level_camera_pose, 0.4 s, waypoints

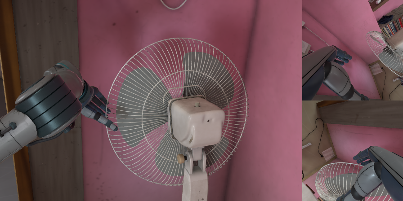R -84 790 1124, 74 67 0, -34 38 86, 93, tips 15 -10 122, 21 103 119, 4 105 123, -13 105 119, -28 102 98. L -150 451 1269, 0 100 0, -87 0 -50, 93, tips 15 10 122, 21 -103 119, 4 -105 123, -13 -106 119, -28 -102 98. Camera 1784, 2 54 84, 100 -4 0
R479697531574567500466538586093t500500500i500500500m500500500r500500500l500500500 L463613567500600500413500450093t500500500i500500500m500500500r500500500l500500500

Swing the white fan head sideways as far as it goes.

R480693522573568503461538583093 L462613567
